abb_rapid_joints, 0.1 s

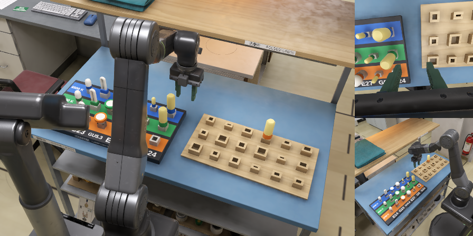R joints -8 34 81 0 65 8, 571 6 1070, 0 0 -100, -1 -100 0, 47. Torso joints 527. Base. Camera -411 -335 1997, 66 25 -71, 36 -93 1
MoveAbsJ [-7.8,34.2,80.7,0.3,65.0,8.5], vmax, fine, tool0;
g_MoveTo 47.1;
Set_torso [526.8];
Set_base [0.0,0.0,0.0];

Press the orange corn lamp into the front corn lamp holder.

MoveAbsJ [-1.4,36.1,77.4,0.1,66.3,2.5], vmax, fine, tool0;
Set_base [0.0,-0.1,0.0];
